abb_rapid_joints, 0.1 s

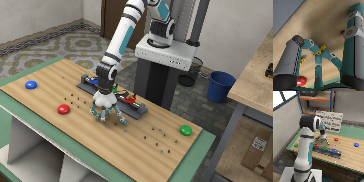R joints 9 40 99 0 41 8, 605 -84 23, 0 0 -100, 96 -29 0, 10, tips 0 -12 132, 99 -32 140, 8 11 133, -8 11 133, -96 -31 141. Torso joints 602. Base. Camera 1396 268 812, -78 -21 -58, -34 93 12
MoveAbsJ [8.9,39.8,99.3,0.2,40.9,7.6], vmax, fine, tool0;
g_MoveTo 9.5;
Set_thumb [0.0,-11.7,132.0];
Set_index [99.1,-32.3,140.5];
Set_middle [7.5,10.8,132.7];
Set_ring [-7.6,11.1,132.7];
Set_little [-96.4,-31.2,141.3];
Set_torso [602.0];
Set_base [0.0,0.0,0.0];

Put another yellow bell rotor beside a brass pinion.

MoveAbsJ [9.0,37.3,100.4,0.2,42.3,7.5], vmax, fine, tool0;
g_MoveTo 0.0;
Set_thumb [0.0,-9.3,130.4];
Set_index [102.3,-33.5,138.0];
Set_middle [6.0,8.1,130.9];
Set_ring [-5.7,8.4,131.1];
Set_little [-94.1,-30.3,143.0];
Set_base [0.0,0.1,0.0];
